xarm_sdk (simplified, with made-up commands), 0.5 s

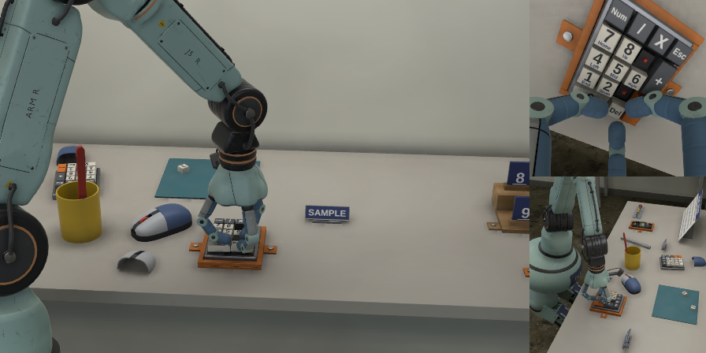R 253 -288 834, 0 1 -100, 2 -100 -1, 20, tips 0 -19 132, 16 8 133, -15 8 132. Base. Camera -994 -470 1592, 89 10 -45, 11 -99 0
arm.set_servo_cartesian([252.9, -287.6, 834.0, -179.7, -0.1, 1.3])
arm.set_gripper_position(118)
arm.move_thumb(0.0, -19.2, 131.9)
arm.move_index(15.5, 8.1, 132.6)
arm.move_middle(-15.1, 7.7, 132.5)
base.move(0.0, 0.0, 0.0)

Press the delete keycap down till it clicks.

arm.set_servo_cartesian([252.9, -287.6, 837.3, -179.7, -0.1, 1.3])
arm.set_gripper_position(141)
arm.move_thumb(0.0, -20.3, 132.9)
arm.move_index(17.3, 9.2, 132.5)
arm.move_middle(-16.7, 9.0, 132.5)
base.move(0.0, -0.1, 0.0)
